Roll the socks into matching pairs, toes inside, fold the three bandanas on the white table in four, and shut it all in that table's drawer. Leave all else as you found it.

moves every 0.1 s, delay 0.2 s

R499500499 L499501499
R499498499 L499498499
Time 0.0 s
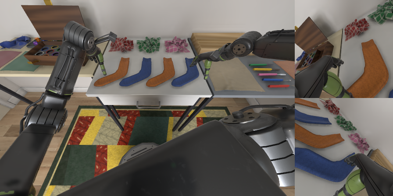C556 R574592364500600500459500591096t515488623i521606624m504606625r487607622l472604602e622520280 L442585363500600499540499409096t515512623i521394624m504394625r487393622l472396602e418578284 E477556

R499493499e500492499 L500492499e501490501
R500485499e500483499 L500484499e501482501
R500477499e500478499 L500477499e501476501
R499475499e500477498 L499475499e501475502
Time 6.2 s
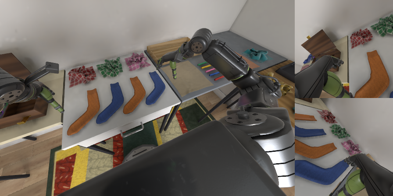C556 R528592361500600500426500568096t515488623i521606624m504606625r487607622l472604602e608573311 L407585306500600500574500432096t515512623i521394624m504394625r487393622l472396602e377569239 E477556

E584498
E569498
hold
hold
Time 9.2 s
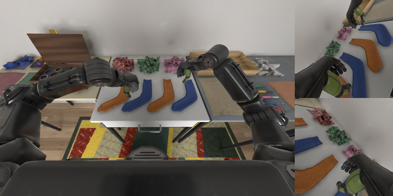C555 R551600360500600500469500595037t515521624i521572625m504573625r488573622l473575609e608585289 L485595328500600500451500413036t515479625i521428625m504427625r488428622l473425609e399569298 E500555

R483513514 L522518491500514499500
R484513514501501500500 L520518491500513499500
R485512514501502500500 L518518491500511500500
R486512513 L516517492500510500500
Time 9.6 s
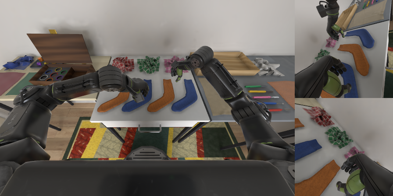C555 R543605367500600499471501596037t515521624i521572625m504573625r488573622l473575609e600587294 L495602324500600500433500426036t515479625i521428625m504427625r488428622l473425609e405574300 E500555

R488511512 L516517492500510499500
R488511511500501500500 L515516493501509499500
R489510510 L513514493501508500500
R493507505 L507509495500505500500
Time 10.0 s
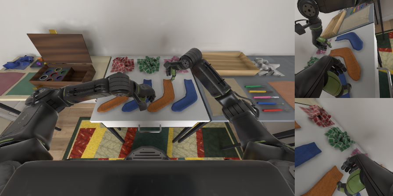C555 R537610373500600500473500596037t515521624i521572625m504573625r488573622l473575609e594589298 L503609321500600500422500438036t515479625i521428625m504427625r488428622l473425609e409578301 E500555

hold
R500500499 L500501499
R500500499
hold
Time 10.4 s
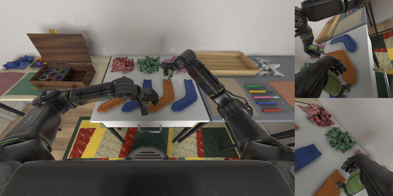C555 R534613376500600499474500596037t515521624i521572625m504573625r488573622l473575609e590590299 L506613319500600500417500444036t515479625i521428625m504427625r488428622l473425609e411580301 E500555

hold
hold
R500501499
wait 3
R500505496501502500500 L500505499
R500509494501504500500 L500509499
R500511493500504500500 L500512499
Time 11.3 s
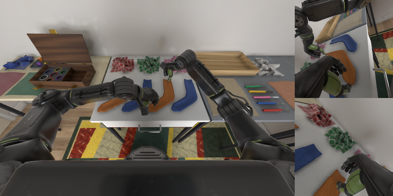C555 R534613376500600500474500597037t515521624i521572625m504573625r488573622l473575609e591590299 L506613319500600500417500444036t515479625i521428625m504427625r488428622l473425609e411581301 E500555

R500511493500504500500 L500512500
R500512493500504500500 L500512500500501500500
R500511494500504500500 L500510499
R500506496 L500507499
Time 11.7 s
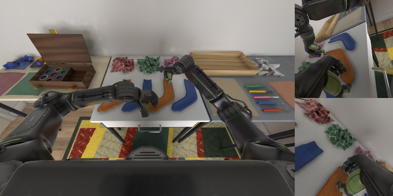C555 R535618373500600500480500598037t515521624i521572625m504573625r488573622l473575609e591593297 L507618320500600500417500444036t515479625i521428625m504427625r488428622l473425609e411583300 E500555

hold
R500500499
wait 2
R500501499 L499501499
R500502499 L499502499
R500503499 L500503499
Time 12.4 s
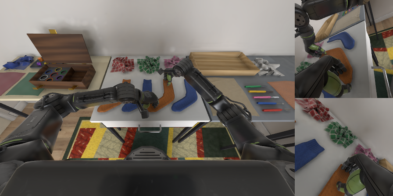C555 R535620372500600500483500598037t515521624i521572625m504573625r488573622l473575609e591594295 L507620320500600500417500444036t515479625i521428625m504427625r488428622l473425609e411584299 E500555

R500503499 L500504499
R500503499 L500503499
R499503499 L500503500
R499503500 L500503500
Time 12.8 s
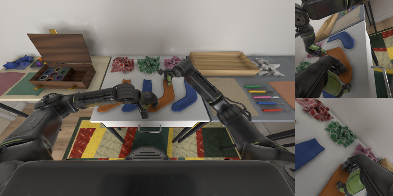C555 R535621372500600500483500598037t515521624i521572625m504573625r488573622l473575609e591595295 L507621320500600500417500444036t515479625i521428625m504427625r488428622l473425609e411584299 E500555

R500503500 L500503499
R500503499 L500503499
R500503499 L500503499
R500503499 L500504499
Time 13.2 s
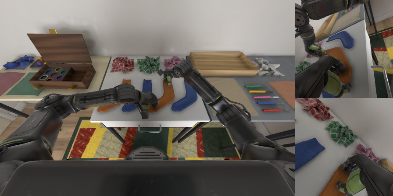C555 R535622372500600500482500598037t515521624i521572625m504573625r488573622l473575609e591595295 L507622320500600500417500444036t515479625i521428625m504427625r488428622l473425609e411585299 E500555

R500504499
Rr500497500l500496500 L499504499
Rt500505500i500497500m500499500r500495500l500495500 Lm500500501
Rt500508499i500496499 Li500499500
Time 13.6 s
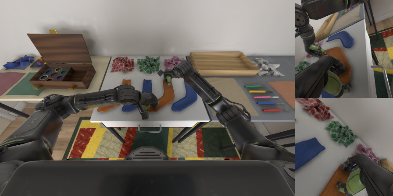C555 R535622372500600501483499598037t515521624i521572625m504573625r488573622l473575609e591595295 L507622320500600500417500444036t515479625i521428625m504427625r488428622l473425609e411585299 E500555

Rm500498500
Rr500498500l500498500
Rt500500501i500499500r500498500l500498500
Rt500498501i500500501l500498500 Li500499501
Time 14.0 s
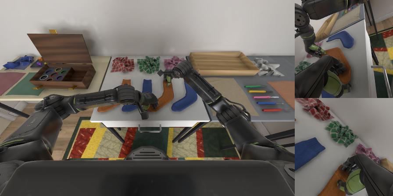C555 R535622372500600501483499598029t515527623i521569624m504572625r488568622l473570609e591595295 L507623320501600501417501444036t515479625i521428625m504428625r488428622l473425609e410585298 E500555

Rl500498500
Rm500499500r500498500l500498500 Lt500499500
Rt500499500i500499500m500498500l500498500 Lt500494500i500505500m500505500r500505500l500504500
Rt500506499i500496499m500497500r500498500 Li500506500
Rt501512497i500493498m500496499 L499503499t500495500i500506500m500505500r500505500l500504500
Rt501514496i500492498m500496499l500499500 Lt500495500i500506500m500505500r500505500l500505500
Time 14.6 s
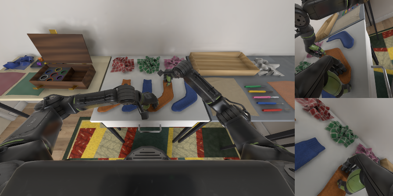C555 R535622372500600501483499598027t515527624i521568625m504570625r488565622l472567609e591595295 L507622320501600501417501444034t515478625i521429626m504429625r488428622l473426609e410585298 E500555

Rt501511497i500494499m500496500r500498500l500498500 L499504498t500495500i500507500m500505500r500505500l500505500
Ri500496500m500497500 Lt500495500i500507500m500505500r500505500l500505500
Rt500504499i500497500m500498500r500498500l500498500 L499503498t500495500i500507500m500505500r500505500l500505500
Rt500504499i500497499m500497500r500497500l500497500 Lt500495500i500507499m500505500r500505500l500505500
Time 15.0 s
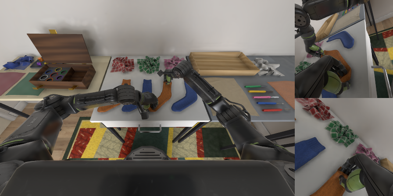C555 R535623372500600500483500598008t516540620i521560623m504565624r488563622l472565609e591595295 L507622320501600501417501444020t515471625i521436626m504436625r488435622l473432609e410585298 E500555

R500503499i500497499 Lt500495500i500508499m500505500r500505500l500506500
Rl500498500 L499504498t500495500i500507499m500505500r500505500l500506500
Rt500504499i500497500m500498500r500498500l500498500 Lt500495500i500506500m500505500r500505500l500506500
Lt500494500i500506500m500505500r500506500l500506500
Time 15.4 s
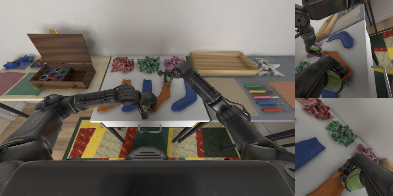C555 R534623372500600500482499598002t517542620i521558623m504561623r488560622l472562609e591595295 L507622320501600501417501444008t515465625i521443626m504442625r488442622l472438609e410585298 E500555

R500503499i500496499 Lt500494500i500507499m500505500r500506500l500506500
Rt500505498m500498500r500498500l500498500 Lt500492499i500507498m500505500r500506500l500506500
Ri500496499 Lt500495499i500504499m500506500r500505500l500505500
L499503498t500494498i500505498m500501499
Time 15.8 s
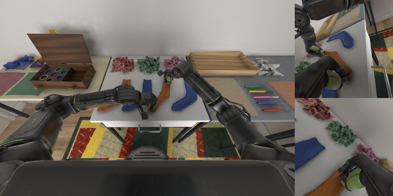C555 R535623372500600501483499598001t517543621i521557623m504560623r488558622l472560609e591595295 L507622320501600501417501444000t515462626i521447626m504447626r487448622l472446610e411585299 E500555

Ri499495499 Lt500487496i499509497m500502498
Rt500506498m500499500r500499500 Lt501479493i499512496m500504497
Rl501499500 Lt502475491i498513495
Rt500507498i500495499m500499500
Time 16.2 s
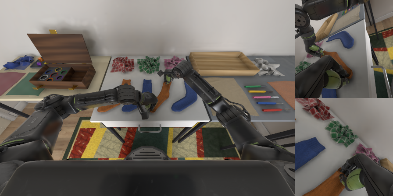C555 R534622372499600501483499598000t517542621i520556624m504558623r488556622l472559609e591595295 L507622320500600500417500444000t515462626i521448626m504449625r487453622l472451610e411585299 E500555

Rm500499500r500499500 L500504499
Rl500499500
Rt500508497i500494498m500498500r500499500 L499503499
Rr500499500l500499500
hold
Rl500499500
hold
R501503498
Ri500493498r500499500
R500503499 L499504499
Rt500508497m500499500
